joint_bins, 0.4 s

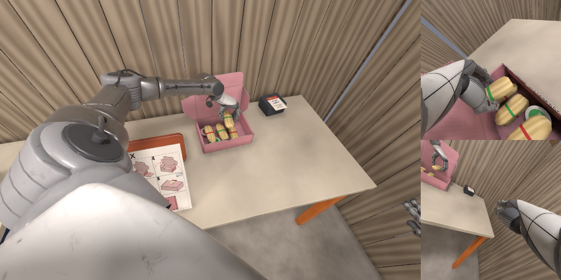R joints -9 35 -1 136 43 -61 -3, 497 -299 1041, 30 17 -94, 82 47 34, 36, tips 30 105 101, 29 152 109, 5 162 115, -19 157 105. L joints 40 59 -54 80 90 -40 -29, 678 394 916, -1 0 -100, -72 70 0, 39, tips 14 -23 134, 25 -78 136, 6 -78 135, -12 -78 131. Torso joints 890. Base. Head 39 52. Camera 113 48 1582, 48 39 -79, 63 -78 0

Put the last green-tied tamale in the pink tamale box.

128 128 128 128 128 128 128 89 128 128 128 128 128 128 128 128 128 128 128 128 133 109 118 107 103 143 163 60 128 128 128 128 128 128 128 128 128 128 128 128 128 128 128 128 128 128
